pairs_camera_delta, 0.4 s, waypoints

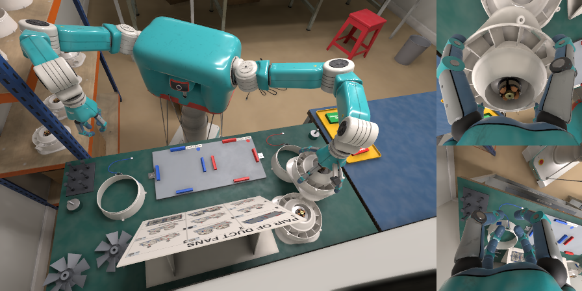R -405 -59 704, -6 53 85, 97 22 -7, 28, tips 0 -21 123, 20 0 123, 0 21 123, -20 0 123. L 333 83 716, -7 54 84, -86 40 -33, 126, tips 0 81 117, 82 0 117, 0 -81 117, -82 0 117. Base. Camera 764, 6 -54 -84

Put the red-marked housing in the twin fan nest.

R: position x=+0 y=+0 z=+0 thumb thumb_x=+0 thumb_y=+0 thumb_z=+0 index index_x=+1 index_y=+0 index_z=+0 middle middle_x=+0 middle_y=+1 middle_z=+0 ring ring_x=-1 ring_y=+0 ring_z=+0 | L: position x=-96 y=-41 z=-1 rotation rx=+0.0 ry=+1.5 rz=+2.3 thumb thumb_x=+0 thumb_y=-22 thumb_z=+8 index index_x=-31 index_y=+0 index_z=+9 middle middle_x=+0 middle_y=+31 middle_z=+9 ring ring_x=+31 ring_y=+0 ring_z=+9 | base forward=+0 left=+0 turn_left=+0.0
